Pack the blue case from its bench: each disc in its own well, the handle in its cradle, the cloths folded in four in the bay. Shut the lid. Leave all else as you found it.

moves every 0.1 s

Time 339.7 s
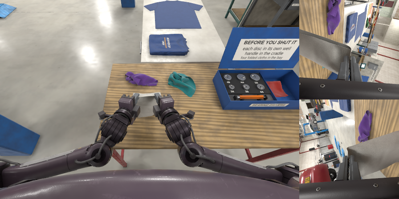C556 R510621341472535589500593464002e601606252 L488621341527536589500407537002e396600253 E500556

R500472517499500500500 L500473517
R500470515 L500471515
R500471514 L500470514
R500470514 L500470514
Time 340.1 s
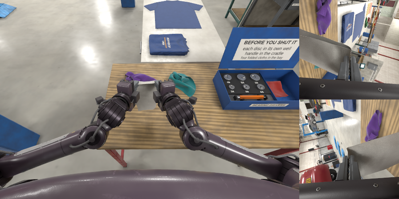C556 R510609348472536589500593463002e600605258 L488609348527536589500407537002e395598258 E500556

R500470514 L500470514
R500470514 L501470514
R500472513 L501471513
R500476511 L501476510
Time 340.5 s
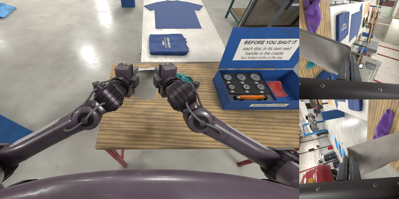C556 R509596355473536589500593463002e597605262 L488596355527536589500407537002e397597262 E500556

R500482507 L500482507
R501490503 L500490503
hold
hold
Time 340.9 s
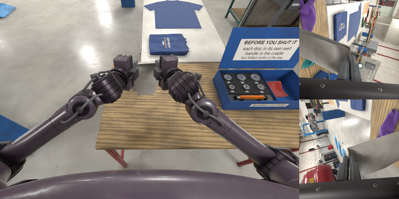C556 R510591358472536589500593463002e594606263 L488591357528536589500407537002e399599263 E500556

hold
hold
R500499499
hold
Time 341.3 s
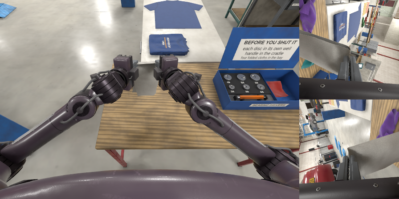C556 R510591358472536589500593463002e594606263 L488591358528536589500407537002e399599263 E500556

hold
hold
hold
hold
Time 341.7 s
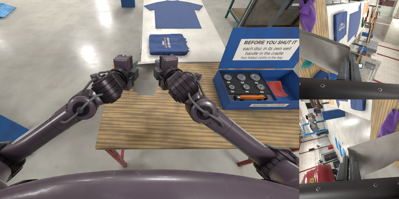C556 R510591358472536589500593463002e594606263 L488591358528536589500407537002e399599263 E500556

hold
hold
hold
hold
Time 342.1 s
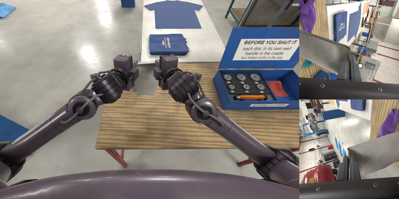C556 R510591358472536589500593463002e594606263 L488591358528536589500407537002e399599263 E500556

hold
hold
hold
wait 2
B500497500
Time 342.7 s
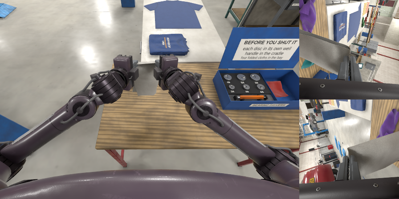C556 R510591358472536589500593463002e594606263 L488591358528536589500407537002e399599263 E500556

B501493500
L502499498 B501488499
R503500499 B502483499
B502478499
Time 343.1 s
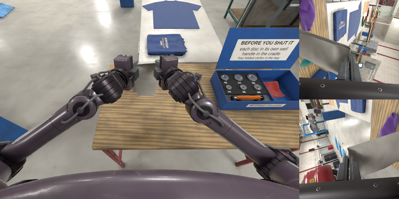C556 R510591358472536589500593463002e594606263 L488591357528536589500407537002e399599264 E500556

B503474498
L502500499500499500500 B503469498
B504465498
B504460498
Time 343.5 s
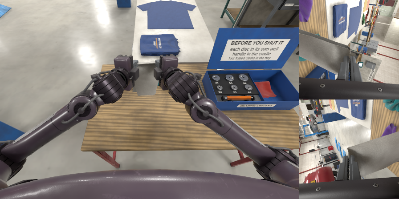C556 R510591358472536589500593463002e593606263 L488591358527536589499407537002e398598264 E500556

B505457497
L502499498 B505453497
B505450497
B506446497
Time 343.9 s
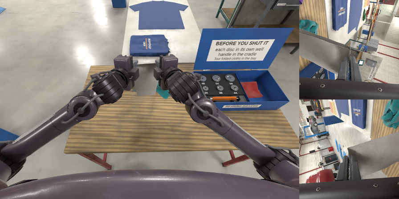C556 R510591358472536589500593463002e592606263 L488591357527536589500407537002e396598263 E500556

B506444497
B506441496
B507439496
B507436496
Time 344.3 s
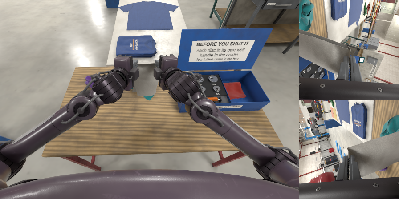C556 R510591358472536589500593463002e591606263 L488591357527536589499407537002e396598263 E500556

B507435496
B507434496
B507434496
B507433496
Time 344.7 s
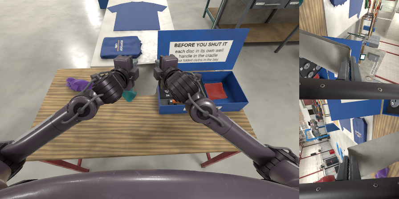C556 R510591358472536589500593463002e591606263 L488591357527536589500407537002e395598263 E500556

B507432496
B507433496
B507434496
B507435496
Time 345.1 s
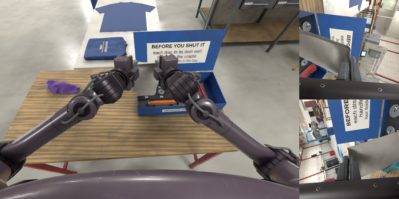C556 R510591358472536589500593463002e590606263 L488591357527536589500407537002e395598263 E500556

B506436496
B506437496
B507439497
B507442497
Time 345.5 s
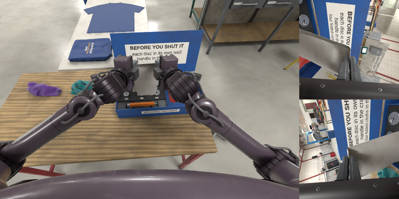C556 R509591358472536589500593463002e591606263 L488591357527536589500407537002e395598264 E500556

B506445496
B505448497
B505451497
B505454497
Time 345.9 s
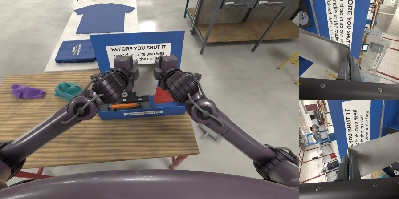C556 R510591358472536589500593463002e591606263 L488591357527536589500407537002e396598263 E500556

B504458497
B504462498
B504466498
B503471498
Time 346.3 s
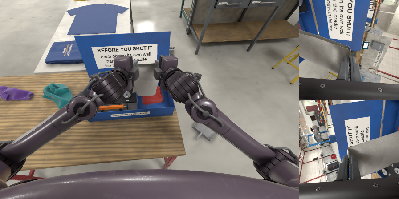C556 R509591358472536589500593463002e592606263 L488591357527536589500407537002e397598263 E500556

B502476499
B502480499
B502485499
B501490499
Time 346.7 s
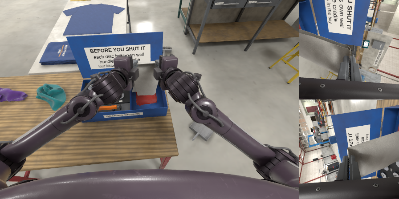C556 R509591358472536589500593463002e593606263 L488591357527536589500407537002e398598264 E500556

B501495500
hold
hold
hold
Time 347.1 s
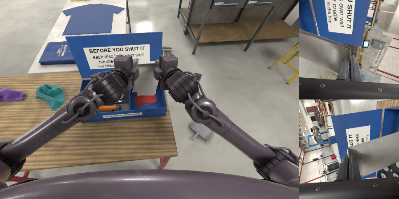C556 R510591358472536589500593463002e595606263 L488591357527536589500407537002e399598264 E500556

hold
hold
hold
hold
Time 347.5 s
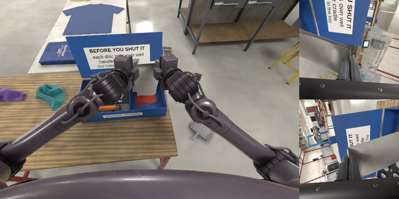C556 R510591358472536589500593463002e594606263 L488591357527536589500407537002e399598264 E500556

hold
hold
hold
R500507499499498500500 L501507498499498500500
R500516500498495500500 L501516497498495500500
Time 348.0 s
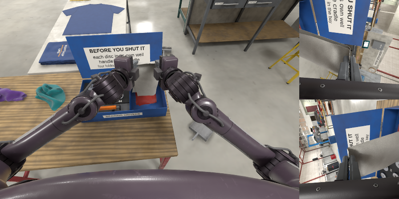C556 R510593358471536589501593462002e594607262 L488593357526536589499408538002e399598264 E500556

R500524500496494500500 L501524497496494500500
R500529500495494500500 L501529497495495500500
R500531500493497500500 L501531498493497500500
R500531500492499500500 L500531499492499500500
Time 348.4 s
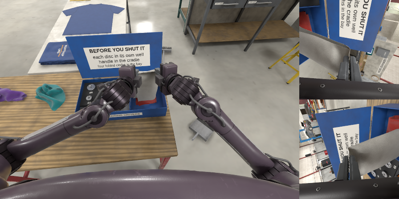C556 R509605359465543583504589455002e592611255 L488605357520543588496411545002e400598266 E500556

R500530501492500499500 L500530500492500499500
R500529503492500499500 L500529502492500499500
R499527508492500499500 L499527507493500499500
R499524513493500499500 L499525513494500499500
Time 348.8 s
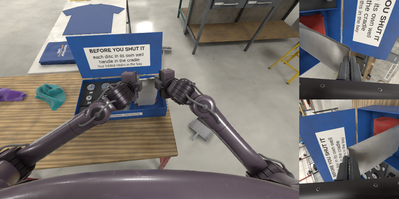C556 R509618361465553577505583445002e588613256 L488618359520553582495417555002e404604262 E500556

R499520518495500499500 L499521517494500500500
R498518521496500500500 L498517520495500500500
R498516521496500500500 L498516521496500499500
R498515521496500500500 L498516522496500499500
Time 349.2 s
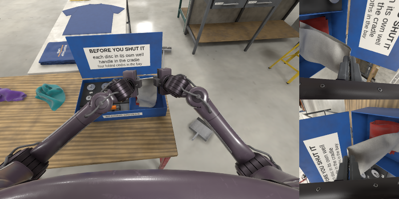C556 R508627370466559573505579439002e582613261 L487627368520559578494421561002e412608263 E500556

R498515521496500500500 L498515522496500500500
R498515522496500499500 L498515522496500500500
R499514522496500499500 L498514522496500500500
R498513522496500500500 L498513522496500500500
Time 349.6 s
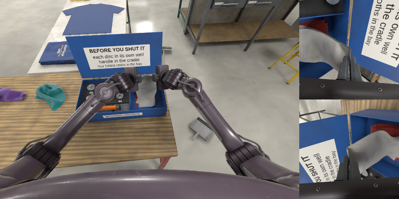C556 R508634380466564569506575434002e576611269 L486634379520564574494425566002e419609268 E500556

R498511520497500500500 L498511520497500500500
R498509518497500499500 L498509518498500499500
R499507518 L498507518498500499500
R499506519498500500500 L498507518498500500500
